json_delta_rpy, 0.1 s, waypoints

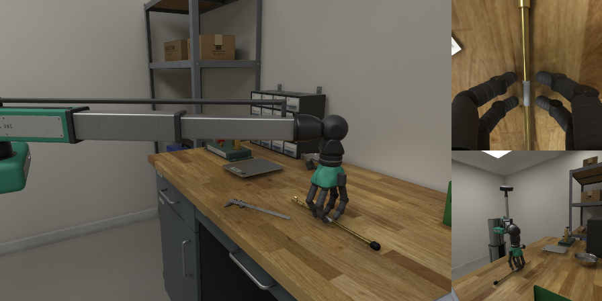R 887 -625 920, 0 0 -100, 100 -5 0, 23, tips 18 -20 147, 18 19 146, -18 19 146, -18 -19 146. Camera 261 -1155 1317, 48 84 -26, 87 -50 -1

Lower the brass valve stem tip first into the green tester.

{"arm": {"position": {"x": -0.1, "y": 0.0, "z": -1.4}, "rotation": {"roll": 0.4, "pitch": 0.0, "yaw": 0.7}, "thumb": {"thumb_x": 0.0, "thumb_y": 0.6, "thumb_z": -0.5}, "index": {"index_x": 0.0, "index_y": 0.4, "index_z": 0.1}, "middle": {"middle_x": 0.0, "middle_y": 0.3, "middle_z": 0.1}, "ring": {"ring_x": 0.0, "ring_y": -0.4, "ring_z": 0.1}}}
